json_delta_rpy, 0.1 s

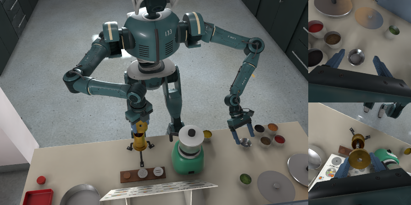R 484 -144 253, -1 1 -100, -50 87 1, 59. L 525 379 62, 67 21 -71, 30 -95 0, 86. Base. Camera 1149 -191 1107, -68 11 -73, 19 98 -2

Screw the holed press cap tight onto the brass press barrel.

{"right": {"position": {"x": -4.2, "y": -2.4, "z": -6.1}, "grip": 0.45}}
